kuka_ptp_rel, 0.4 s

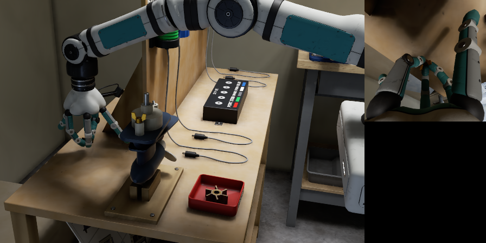R joints 8 70 44 0 66 -93, 786 -105 47, 0 0 -100, 10 100 0, 10, tips 0 -13 146, 102 -33 139, 8 11 147, -8 11 147, -104 -34 137. Torso joints 697. Base. Camera 278 882 606, 22 -88 -42, -97 -25 2

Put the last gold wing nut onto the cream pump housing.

PTP_REL {A1 -1.48, A2 -9.47, A3 10.99, A4 -0.14, A5 -1.72, A6 17.80}
GRIP(0.0)
